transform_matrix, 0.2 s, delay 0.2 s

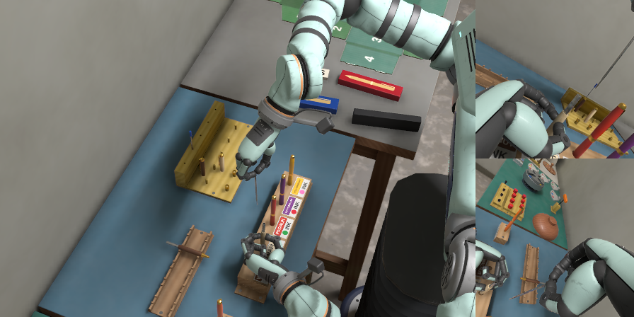R 461 106 1086, 2 2 -100, 62 79 3, 0, tips 15 31 91, 16 44 92, 6 37 54. L 434 130 932, 17 -97 -18, -98 -18 2, 0, tips 15 -30 90, 16 -47 91, 5 -37 54. Base. Camera 319 777 1999, 15 -60 -78, -97 -24 0
right matrix: -0.788 0.615 0.020 0.461 0.616 0.788 0.019 0.106 -0.004 0.027 -1.000 1.086; gripper: 0.000; thumb: 0.015 0.031 0.091; index: 0.016 0.044 0.092; middle: 0.006 0.037 0.054
left matrix: 0.048 -0.983 0.175 0.434 -0.172 -0.181 -0.968 0.130 0.984 0.017 -0.177 0.932; gripper: 0.000; thumb: 0.015 -0.030 0.090; index: 0.016 -0.047 0.091; middle: 0.005 -0.037 0.054
base: 0.000 0.000 0.000

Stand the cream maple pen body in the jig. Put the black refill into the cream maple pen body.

right matrix: -0.788 0.615 0.020 0.460 0.616 0.788 0.019 0.107 -0.004 0.027 -1.000 1.086; thumb: 0.015 0.034 0.090; index: 0.016 0.040 0.090
left matrix: 0.048 -0.983 0.175 0.434 -0.172 -0.181 -0.968 0.129 0.984 0.017 -0.178 0.927; thumb: 0.015 -0.033 0.088; index: 0.016 -0.044 0.090
